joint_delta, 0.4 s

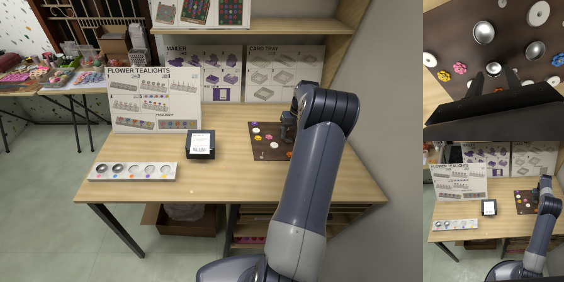R joints 26 55 50 0 74 -18, 598 -263 46, 0 -1 -100, -14 -99 1, 47. Torso joints 424. Base. Head -6 45. Camera 22 144 632, 70 -7 -71, -10 -99 0

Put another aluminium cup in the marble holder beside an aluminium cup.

R500511510500479500500 B500500500
